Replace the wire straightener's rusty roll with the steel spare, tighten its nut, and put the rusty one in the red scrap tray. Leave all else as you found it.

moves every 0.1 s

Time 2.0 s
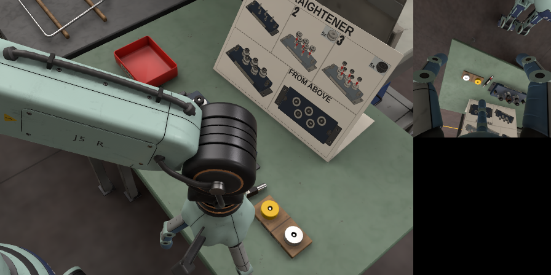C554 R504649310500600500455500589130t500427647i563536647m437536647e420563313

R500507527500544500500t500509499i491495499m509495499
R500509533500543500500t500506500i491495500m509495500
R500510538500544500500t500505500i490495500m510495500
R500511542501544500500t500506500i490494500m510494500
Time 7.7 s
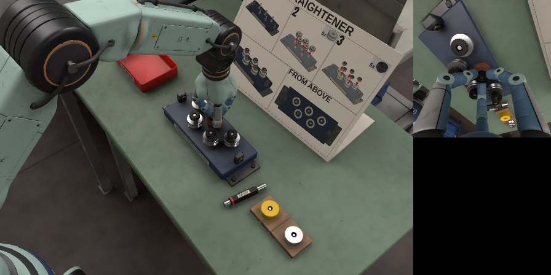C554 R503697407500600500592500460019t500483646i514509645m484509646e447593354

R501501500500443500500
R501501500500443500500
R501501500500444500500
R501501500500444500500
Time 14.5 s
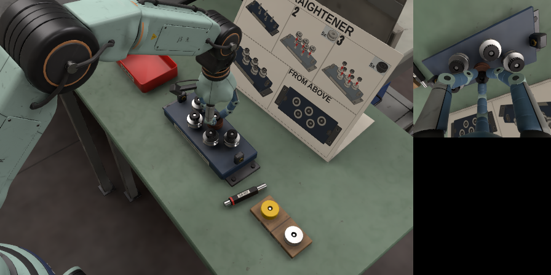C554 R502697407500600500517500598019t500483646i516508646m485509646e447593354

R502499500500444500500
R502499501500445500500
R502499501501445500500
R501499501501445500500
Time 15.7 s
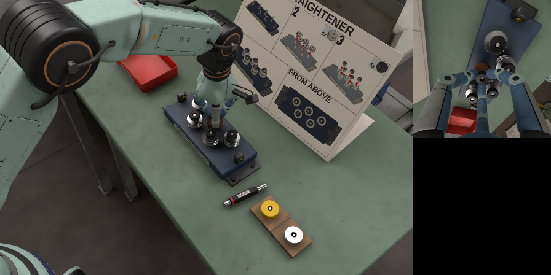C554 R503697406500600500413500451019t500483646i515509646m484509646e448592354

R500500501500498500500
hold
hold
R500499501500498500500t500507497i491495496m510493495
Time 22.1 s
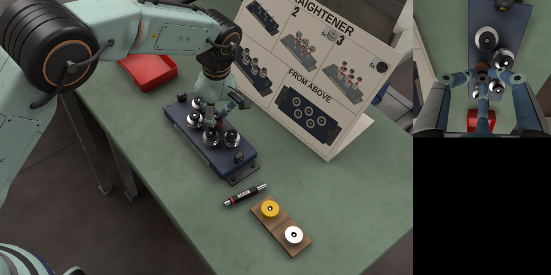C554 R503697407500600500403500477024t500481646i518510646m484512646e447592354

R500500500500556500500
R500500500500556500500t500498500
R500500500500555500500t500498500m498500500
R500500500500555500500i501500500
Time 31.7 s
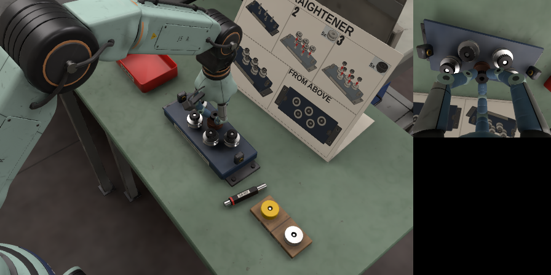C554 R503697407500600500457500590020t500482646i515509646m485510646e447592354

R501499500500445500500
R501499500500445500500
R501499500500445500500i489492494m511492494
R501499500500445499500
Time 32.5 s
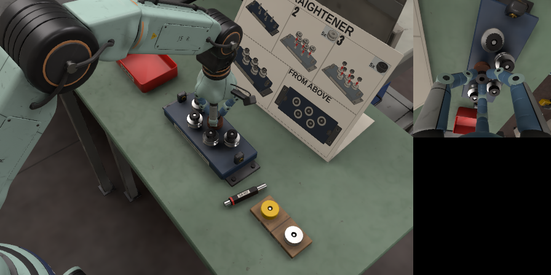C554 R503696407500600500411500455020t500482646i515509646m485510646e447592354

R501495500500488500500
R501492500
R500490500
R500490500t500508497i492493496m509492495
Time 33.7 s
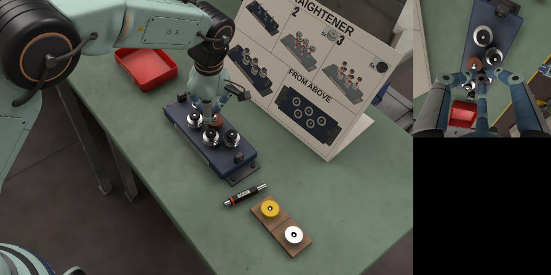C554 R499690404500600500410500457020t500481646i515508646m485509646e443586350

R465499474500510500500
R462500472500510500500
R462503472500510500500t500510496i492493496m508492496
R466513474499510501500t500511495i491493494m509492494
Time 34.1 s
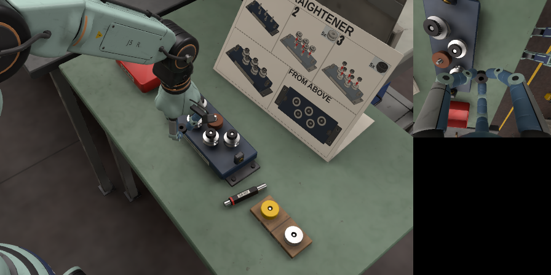C554 R481691390501600501404501473020t500481646i515508646m485509646e433575342

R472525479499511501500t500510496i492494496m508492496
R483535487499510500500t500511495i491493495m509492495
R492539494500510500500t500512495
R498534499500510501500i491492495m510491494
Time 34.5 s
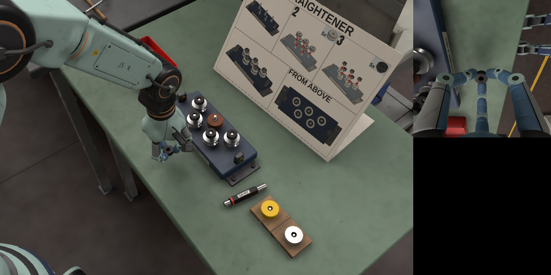C554 R474706385500600500401500488019t500481646i515508646m485509646e434576343

R500526500500510500500
R501516500500506500500t500510496i493494496m507492495
R500508500t500511495i492493495m509492494
R500504500t500509496i495495497m505494497
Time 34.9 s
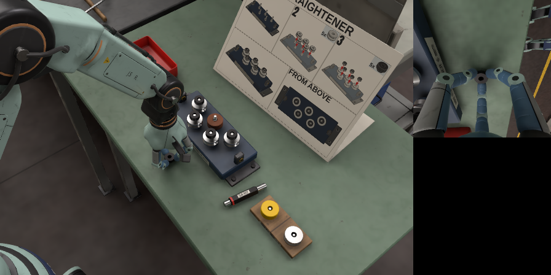C554 R474712385500600500400500495019t500481646i515508646m485508646e437580347

R500503500
Ri494494497m506494497
Rt500510496i493493496m508493496
R500502500500500500500t500511495i491492495m509491495
Rt500512495
Rt500509496i493494496m507493496
Rt500503499i498498499m502498499
Rt500499500i501501500m499501500
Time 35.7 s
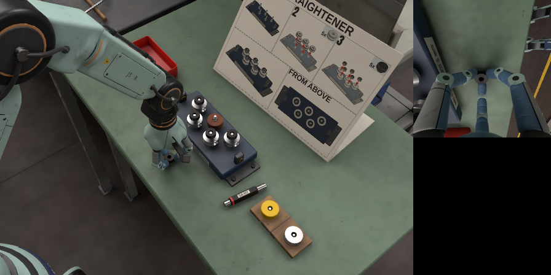C554 R475712385500600500400500495020t500481646i515508646m484509646e437581347

Rt500497500i503501500m497502500
Rt500495500i505502500m495502500
Rt500493500i507504500m493503500
Ri506504501m495503501
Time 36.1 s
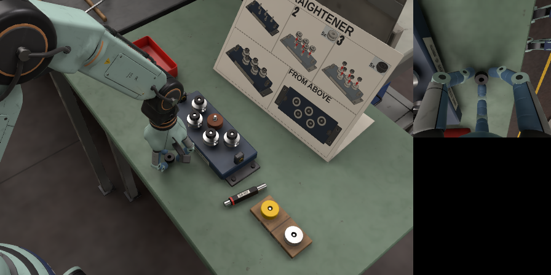C554 R475713385500600500400500495033t500475646i521511646m479512646e438581347

hold
hold
hold
R500496500
R500491500m499501500
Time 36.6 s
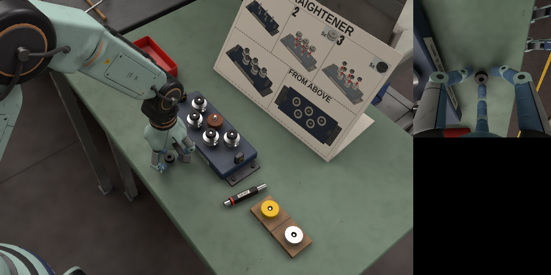C554 R475713385500600500400500495037t500473646i523513647m477513647e437580347

R500486500m499500500
R500482500500501500500t500494500i505504500m494503500
R500471500500505500500i506504500
R503461503500510500500
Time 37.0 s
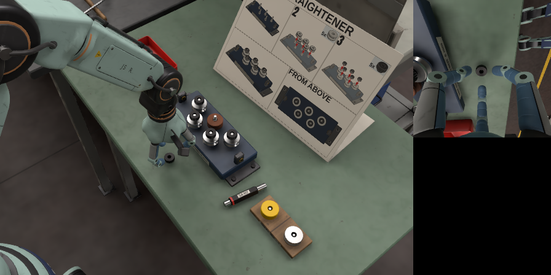C554 R475706385500600500400500497044t500470646i526515647m474515647e433576343

R513462510500512500500i502501500
R525468519500512500500
R534482525499512501500
R539493529500512501500
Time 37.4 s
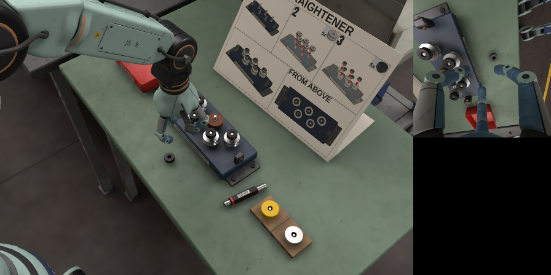C554 R484690393500600500401500516050t500467646i529517647m471516647e434576343

R540500530500512500500
R539503528500512499500
R531507523500512499500
R522511517501512500500
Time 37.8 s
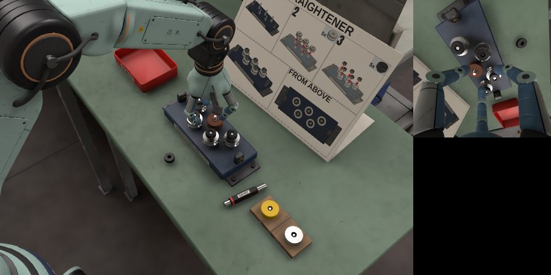C554 R500691404500600499406500534050t500467646i529517647m471516647e444588351

R511515509501507500500
R503517502500502499500
R500518500
R500517500
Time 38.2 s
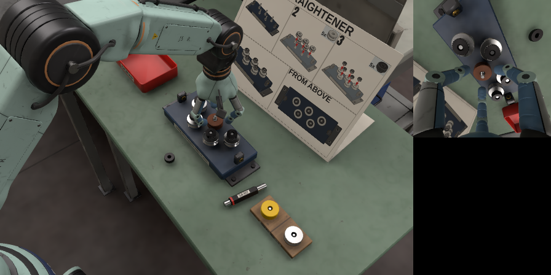C554 R503698407500600500408500540050t500467646i529517647m471516647e448593354

R500514500
R500511500
R500506500
hold
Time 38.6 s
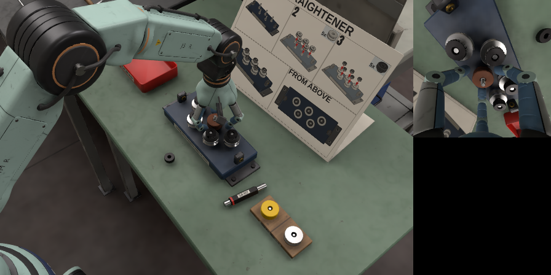C554 R503703407500600500408500540050t500467646i529517647m471516647e449595355

hold
Rt500505500i495497500m505497500
Rt500511500i490494500m511494500
Rt500511500i490494500
Rt500503499i495497498m505497498
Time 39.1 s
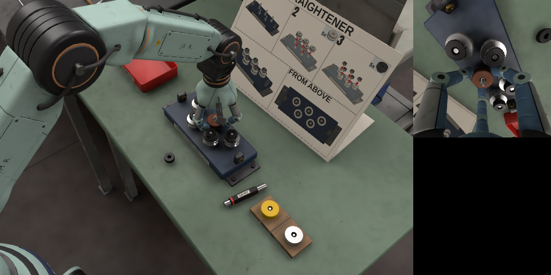C554 R503703407500600500408500540037t500474646i524514647m477513647e449595355

Rt500506497i488493494m511494494
Rt500512494i482490490m518490490
Ri482490491
Rt500512495i482490491
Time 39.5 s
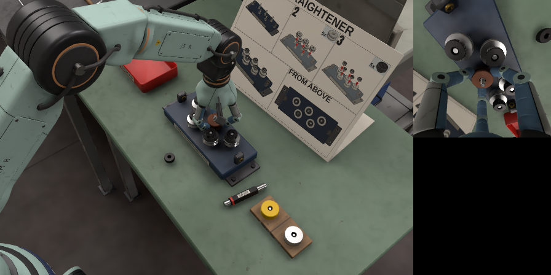C554 R503703407500600500408500540034t500475646i523513646m478512646e449595355

Ri481490490
Rt500512495m518490491
Rt500513494
R500498500i480489490m519489490
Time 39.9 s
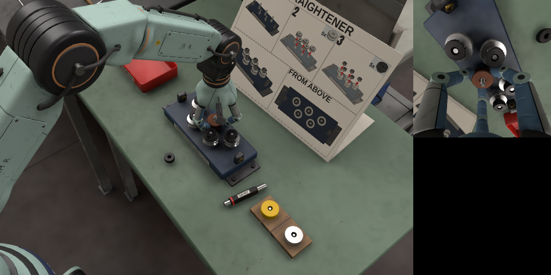C554 R503703407500600500408500540034t500476645i522513646m478512646e449595355

R500492500
R500484500
R500477500
R498473503
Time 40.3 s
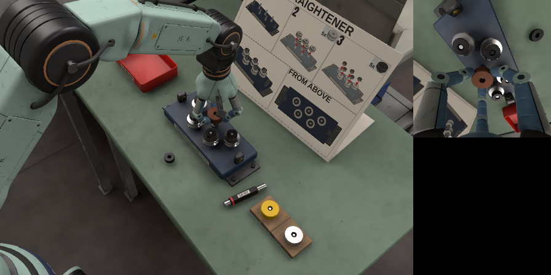C554 R503697407500600500408500540034t500475645i522512646m479512646e447592354

R488477515
R477485530
R470492540
R466498543
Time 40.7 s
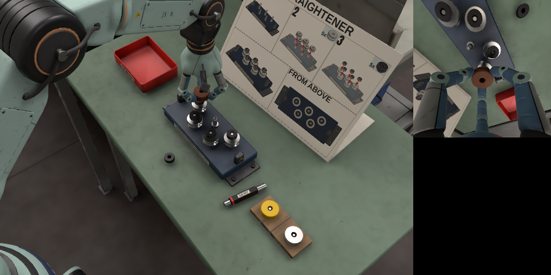C554 R492689420500600500408501540034t500475645i522512646m479512646e443591357

R466500544
R466500545
R466500545
R466500545
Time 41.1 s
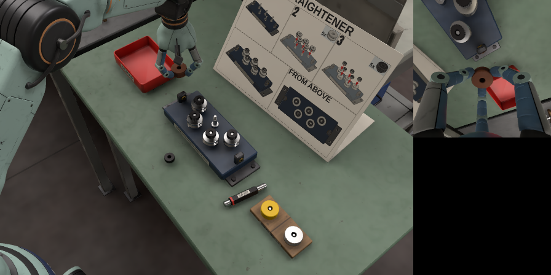C554 R477690440500600499408501540034t500475645i522512646m479512646e437597367

R466500545
R466500544
R468504542
R472509538
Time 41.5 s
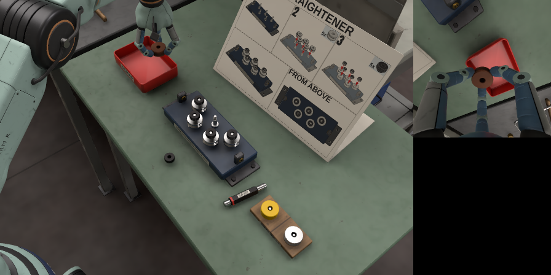C554 R463691459500600499408501540034t500475645i522512646m479512646e431608379

R481515525
R490517513
R496511505i479490489
hold
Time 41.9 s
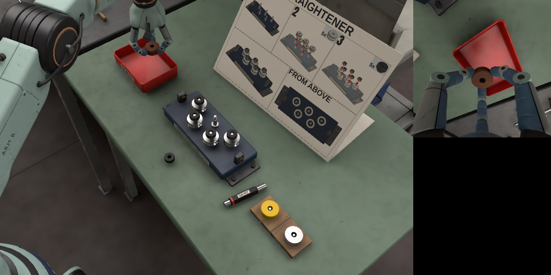C554 R459696464500600500408500540034t500475645i522512646m479512646e429617384

R500499500
hold
hold
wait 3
R497509496
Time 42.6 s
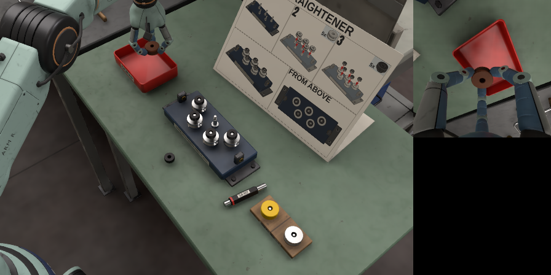C554 R459696464500600500408500540034t500475645i522512646m478512646e429617384

R495519493
R496524495t500514494i480490490
R499525498
R500522500
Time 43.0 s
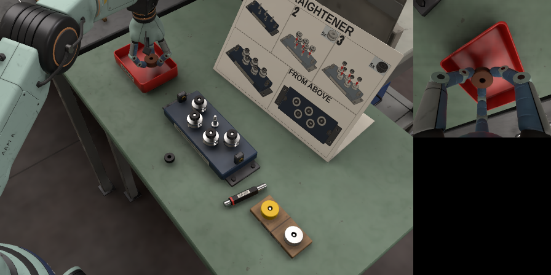C554 R457706462500600500408500540034t500475645i522512646m478512646e429617384

R500517501
R500511500
R500507500
hold
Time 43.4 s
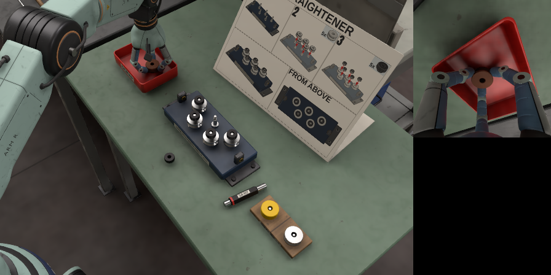C554 R457712462500600500408500540034t500475645i522512646m478512646e430620385

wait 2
R500500500t500507497i490495496m510494496
Rt500499500i499500500m501500500
Rt500498500i502501500m498501500
Rt500497500i502501500m497501500
hold
Rt500499500m499501500
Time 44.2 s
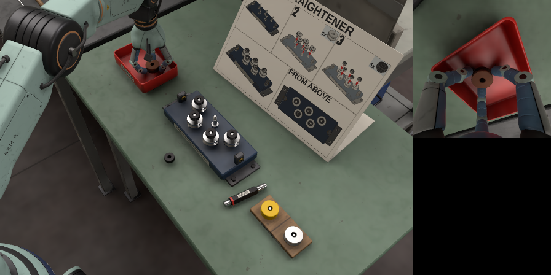C554 R457712462500600500408500540040t500472645i525514646m475514646e430620385

Rt500501500
Rt500501500
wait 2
R500492500
R500483500
R500475500t500498500i501501500m499501500
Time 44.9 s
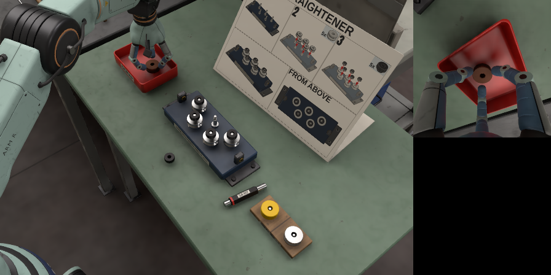C554 R458708462500600500408500540040t500472645i525514646m475514646e430618384

R500470498t500494501i505503500m495503500
R504464493t500494501
R509463486t500495501
R518472473i502502500m498502500
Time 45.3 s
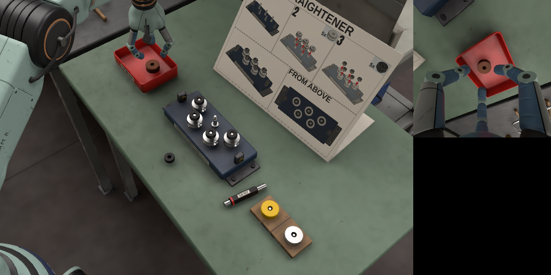C554 R460692458500600500408500540051t500466646i529517646m471517646e429609380

R526484462
R530494456
R531499455
R530500456
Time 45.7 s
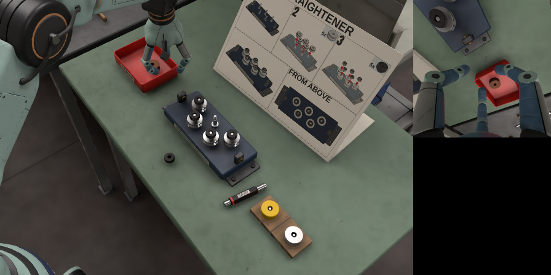C554 R473690439500600500408500540053t500466647i530518646m470518646e434597369

R530500455
R530500455
R530500455
R530500456
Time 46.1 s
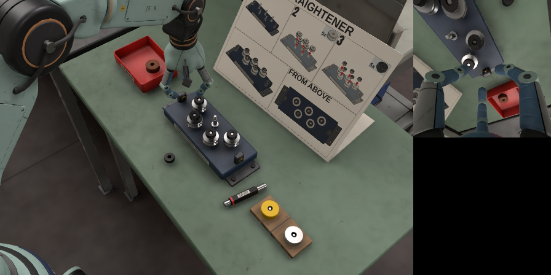C554 R486690420500600500408500540053t500466647i530518646m470518646e438589358

R530499455
R530500455
R530500456
R531500456
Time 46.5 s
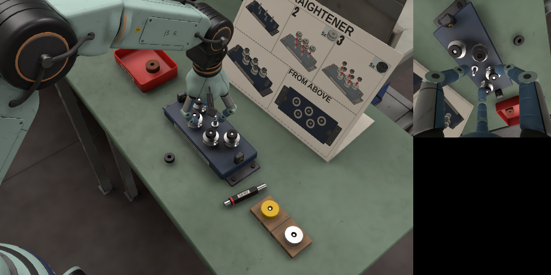C554 R498690402500600500408500540053t500466647i530518646m470518646e443585349

R530500456
R530500455500499500500
R530500455
R530500455
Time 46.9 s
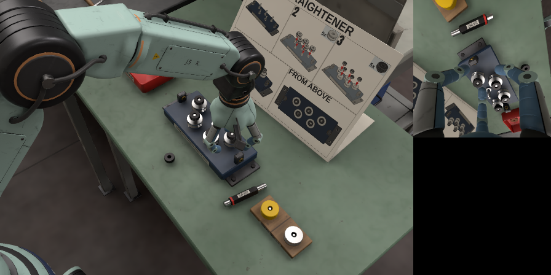C554 R511690383500600501408499539053t500466647i530518646m470518646e448584341

R530500456
R531500456
R530500455
R529500455
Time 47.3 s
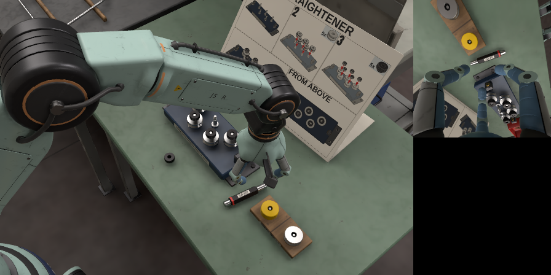C554 R524690364499600501408499539053t500466647i530518646m470518646e454586334

R530499456
R530501456
R529503457
R526513462
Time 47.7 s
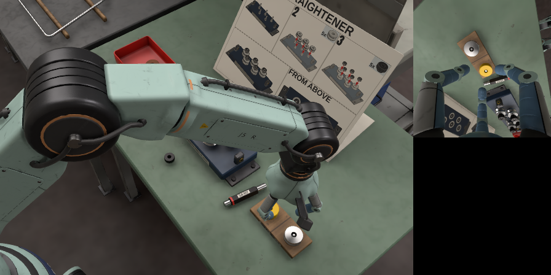C554 R539691342499600501408499539053t500465647i530518646m470518646e461590326

R521522470
R513525482
R505522492
R501513498
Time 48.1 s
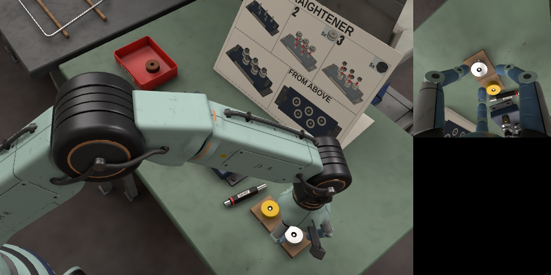C554 R544700335499600500408499539053t500465647i530518646m470518646e468596323

hold
hold
hold
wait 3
R503506501
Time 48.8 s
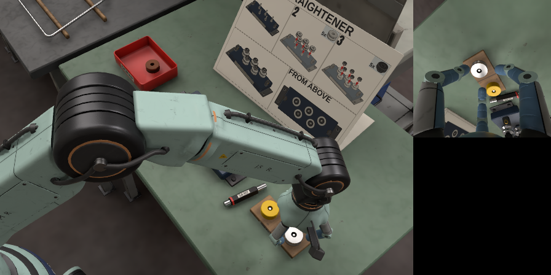C554 R544701335500600500408500539053t500465647i530518646m470518646e468597323

R506512502
R505516502
R502516501
R500512500
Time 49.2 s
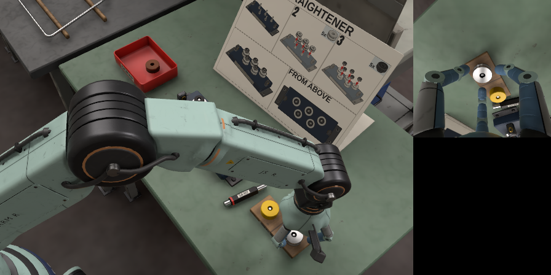C554 R545707336500600500408500539053t500465647i530518646m470518646e471601323

R500508500
R500505500
hold
hold
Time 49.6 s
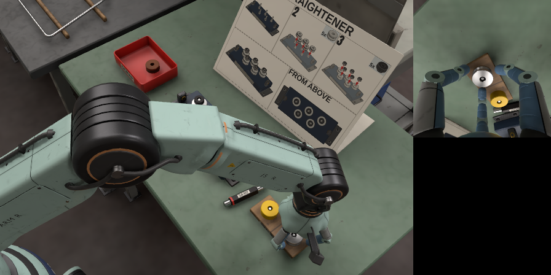C554 R545709336500600500408500539053t500465647i530518646m470518646e472602324

Rt500506500i496497500m504497500
Rt500512500i491494500m509494500
Rt500512500i491494500m509494500
Rt500505500i491495500m508495500
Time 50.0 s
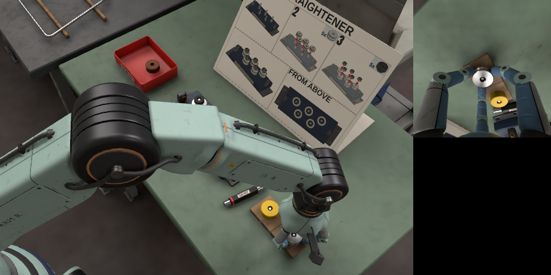C554 R545709336500600500408500539037t500475647i524514647m477513647e472602324

Ri499500500m500501500
Rt500508497i492495497m508496497
Rt500515494i484490492m516491492
Rt500519491i478487488m522488488
Rm521488489
Rt500517492
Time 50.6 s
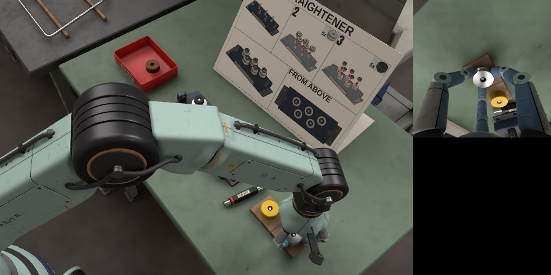C554 R545709336500600500408500539034t500477646i523513646m478512646e472602324

hold
Rt500514494i481489491m517490492
Rt500511496i485491493m514492494
R500499500
R500495500
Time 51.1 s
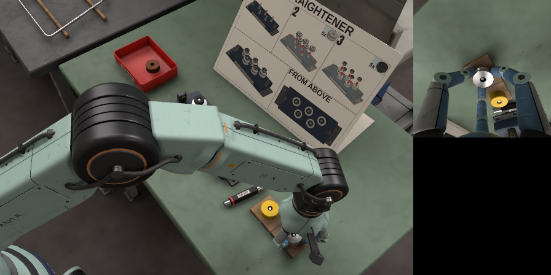C554 R545709336500600500408500539034t500476647i523513646m478512646e472602324

R500490500t500512495m515493494
R499484500
R499479501
R497469504t500514494i482490491m517491492
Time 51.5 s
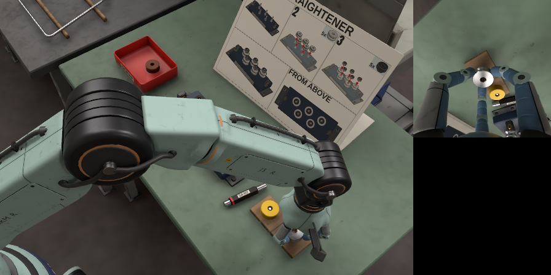C554 R545703336500600500408500539034t500477646i523513646m478513646e470599323

R493463510t500515493i480488490m519490490
R486469523t500517492i478487488m521489489
R479480536
R475490543t500516493
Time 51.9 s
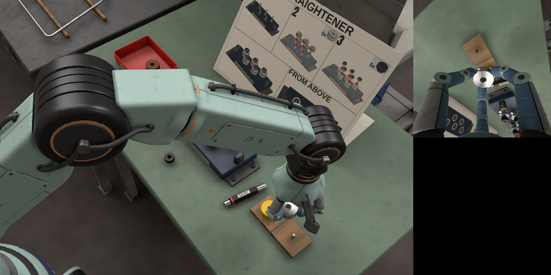C554 R539690346500600500408500539033t500477646i523513646m478512646e462591327

R474496544
R474500544
R474500544
R474500544
